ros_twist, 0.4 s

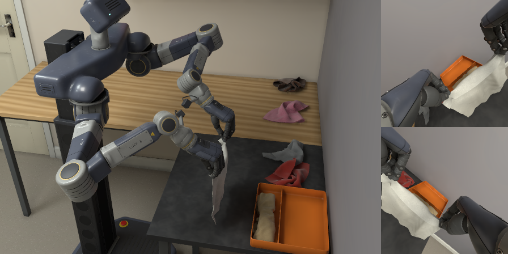R 505 -230 269, 13 7 -99, 97 21 14, 0, tips 14 41 125, 18 49 125, 4 52 126, -13 47 122, -27 49 109. L 499 -42 270, 14 -6 -99, -98 11 -15, 0, tips 13 -46 124, 21 -50 126, 4 -48 126, -12 -47 122, -28 -49 109. Base. Camera 761 -1295 1129, -25 81 -54, 96 29 -1

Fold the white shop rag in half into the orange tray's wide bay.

right_twist: {linear: {x: 0.044, y: -0.001, z: 0.018}, angular: {x: -0.01, y: -0.08, z: 0.02}}
right_gripper: {position: 0.000}
right_thumb: {thumb_x: 0.000, thumb_y: 0.000, thumb_z: 0.000}
right_index: {index_x: 0.000, index_y: 0.000, index_z: 0.000}
right_middle: {middle_x: 0.000, middle_y: 0.000, middle_z: 0.000}
right_ring: {ring_x: 0.000, ring_y: 0.000, ring_z: 0.000}
right_little: {little_x: 0.000, little_y: 0.000, little_z: 0.000}
left_twist: {linear: {x: 0.019, y: 0.001, z: 0.019}, angular: {x: 0.01, y: -0.06, z: 0.13}}
left_gripper: {position: 0.000}
left_thumb: {thumb_x: 0.000, thumb_y: 0.000, thumb_z: 0.000}
left_index: {index_x: 0.000, index_y: 0.000, index_z: 0.000}
left_middle: {middle_x: 0.001, middle_y: 0.003, middle_z: -0.002}
left_ring: {ring_x: 0.000, ring_y: 0.000, ring_z: 0.000}
left_little: {little_x: 0.000, little_y: 0.000, little_z: 0.000}
cmd_vel: {linear: {x: 0.000, y: 0.000}, angular: {z: 0.000}}
